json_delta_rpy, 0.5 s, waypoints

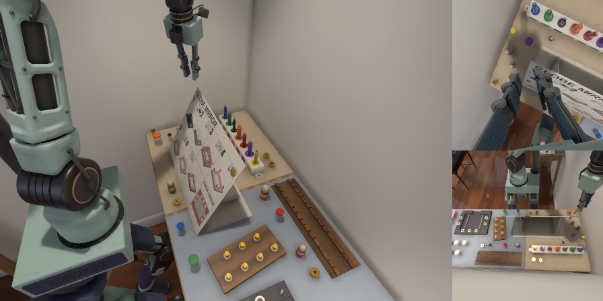R 396 361 335, 8 18 -98, 65 -76 -9, 24. Base. Camera 226 -401 714, 26 67 -70, 93 -37 0

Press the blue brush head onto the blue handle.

{"arm": {"position": {"x": -53.8, "y": 67.8, "z": -108.5}, "rotation": {"roll": -3.4, "pitch": -2.9, "yaw": -8.4}}, "base": {"forward": 0.0, "left": 0.1, "turn_left": 0.0}}
